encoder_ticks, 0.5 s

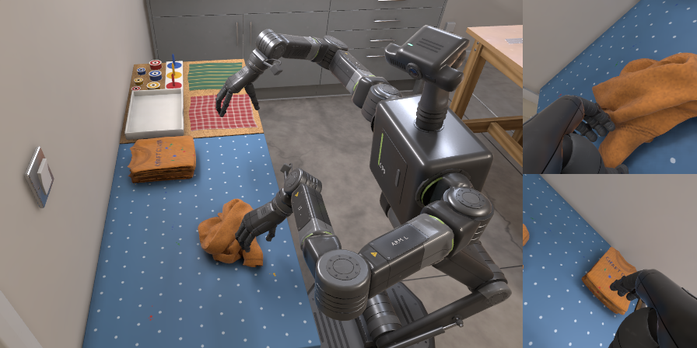R joints 107 82 -77 115 86 -76 25, 450 -364 1022, 0 0 -100, 98 18 0, 96, tips 15 -12 123, 21 106 124, 4 106 125, -13 107 122, -28 104 102. L joints 97 26 -98 120 50 -87 98, 447 32 860, 0 0 -100, -100 0 0, 47, tips 15 -17 124, 21 -78 125, 4 -80 125, -12 -78 122, -27 -80 109. Torso joints 220. Base. Camera 565 726 1714, -13 -74 -66, -99 16 2
3264,2979,1167,3362,3024,1182,2330,96,15,-12,123,21,106,124,4,106,125,-13,107,122,-28,104,102,3152,2343,931,3415,2612,1057,3162,47,15,-17,124,21,-78,125,4,-80,125,-12,-78,122,-27,-80,109,220,0,0,2048

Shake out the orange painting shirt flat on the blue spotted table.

3264,2979,1167,3362,3024,1183,2330,96,15,-12,123,21,106,124,4,106,125,-13,107,122,-28,104,102,3144,2341,910,3410,2593,1072,3172,45,15,-17,124,22,-77,125,4,-77,125,-12,-77,122,-27,-80,109,220,0,0,2048
